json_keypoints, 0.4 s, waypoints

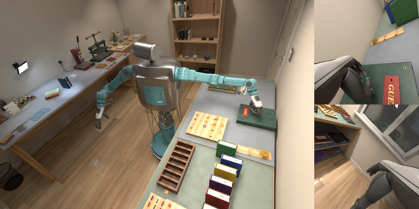R 464 -325 128, 0 0 -100, 100 0 0, 96, tips 15 -12 123, 21 106 124, 4 106 125. L 53 765 86, 3 1 -100, -78 -63 -3, 2, tips 18 -33 106, 19 -57 108, 7 -44 67. Base. Camera 1102 554 1014, -67 -38 -63, -37 92 -15
{"right": {"points": [464.4, -325.4, 248.5, 406.5, -325.5, 128.5, 522.5, -325.4, 128.5], "thumb": [15.0, -12.0, 123.1], "index": [21.2, 105.6, 124.3], "middle": [4.0, 106.3, 125.3]}, "left": {"points": [48.9, 763.6, 205.4, 43.8, 758.1, 85.1, 61.3, 772.2, 85.9], "thumb": [18.1, -33.3, 106.3], "index": [18.8, -57.3, 108.2], "middle": [6.7, -44.3, 66.5]}, "base": [0.0, 0.0, 0.000]}

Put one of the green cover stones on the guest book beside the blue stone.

{"right": {"points": [464.3, -325.9, 248.5, 406.3, -326.0, 128.5, 522.3, -326.0, 128.5]}, "left": {"points": [45.3, 781.1, 193.5, 41.8, 776.0, 73.3, 53.9, 792.6, 74.0], "thumb": [18.1, -33.3, 105.4], "index": [19.3, -54.3, 106.8], "middle": [6.7, -44.3, 66.4]}, "base": [0.1, 0.0, 0.000]}
